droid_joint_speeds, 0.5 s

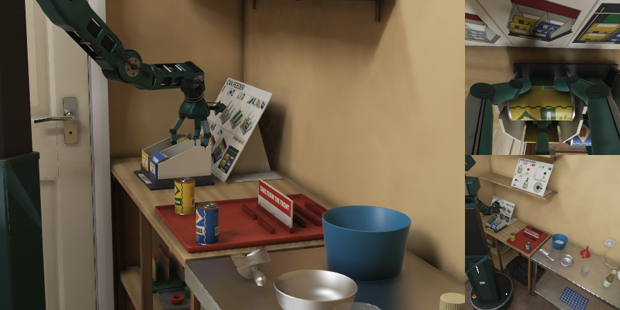R joints 11 39 48 26 -56 140, 638 -60 87, -1 3 -100, -93 -37 0, 55, tips 0 -28 150, 24 14 151, -45 26 153. Torso joints 821. Base. Camera -1314 -1400 587, 83 51 -22, 52 -85 1

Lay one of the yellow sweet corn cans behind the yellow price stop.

[0.00, 0.00, -0.01, 0.00, 0.00, 0.00, 0.49, 0.000, -0.032, 0.004, 0.032, 0.018, 0.003, -0.018, 0.011, -0.001, 0.000, 0.000, 0.000, 0.000]
